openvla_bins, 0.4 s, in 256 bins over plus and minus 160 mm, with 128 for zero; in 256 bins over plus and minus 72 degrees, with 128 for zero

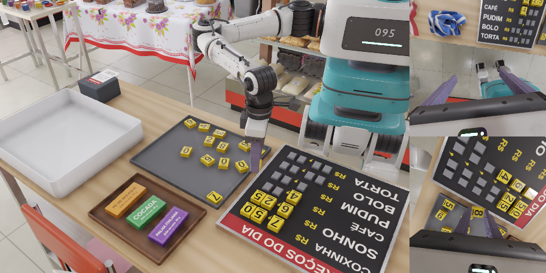R 143 72 966, 5 78 62, -26 61 -75, 35. L 595 -152 829, 5 79 61, -93 -19 31, 128. Base. Camera 1573, -5 -79 -61

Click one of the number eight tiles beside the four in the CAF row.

166 159 98 129 153 148 50 128 128 128 128 128 128 255 128 128 128
